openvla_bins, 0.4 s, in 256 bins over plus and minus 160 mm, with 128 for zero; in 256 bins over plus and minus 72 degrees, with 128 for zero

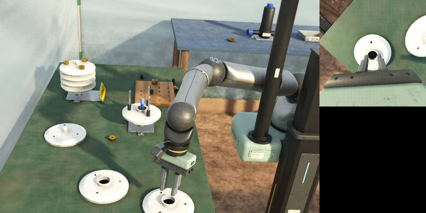R 26 231 1065, -13 92 37, -83 -30 46, 26. Base. Camera 774, 6 -88 -47

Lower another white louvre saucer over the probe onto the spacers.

128 131 128 128 128 128 60 128 128 128
